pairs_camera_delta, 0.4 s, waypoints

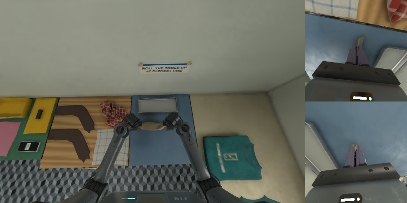R 113 180 839, 0 37 93, 1 93 -37, 8. L -116 184 838, 0 36 93, -1 -93 36, 8. Base. Head 0 69. Camera 919, 0 -36 -93

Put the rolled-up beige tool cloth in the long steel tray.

R: position x=+43 y=-119 z=+47 rotation rx=+0.0 ry=-0.4 rz=-0.8 grip=-1 | L: position x=+43 y=-115 z=+45 rotation rx=-0.3 ry=-0.5 rz=-0.9 grip=-1 | base forward=+0 left=+0 turn_left=+0.0
